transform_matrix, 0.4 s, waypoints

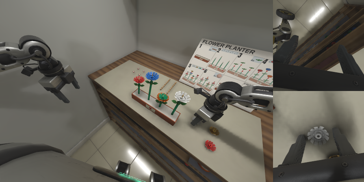R 395 -227 26, 0 0 -100, 75 -67 0, 55. L 312 390 141, 0 0 -100, 99 16 0, 78. Base. Camera 117 20 466, 65 17 -74, 26 -97 0
right matrix: 0.666 0.746 0.000 0.395 0.746 -0.666 0.003 -0.227 0.002 -0.002 -1.000 0.026; gripper: 0.055
left matrix: -0.156 0.988 0.003 0.312 0.988 0.156 0.001 0.390 0.000 0.003 -1.000 0.141; gripper: 0.078
base: 0.000 0.000 0.000

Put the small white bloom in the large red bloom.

right matrix: 0.667 0.745 0.001 0.395 0.745 -0.667 0.003 -0.227 0.003 -0.001 -1.000 0.025; gripper: 0.035
left matrix: -0.154 0.988 0.004 0.312 0.988 0.154 -0.004 0.390 -0.004 0.003 -1.000 0.142
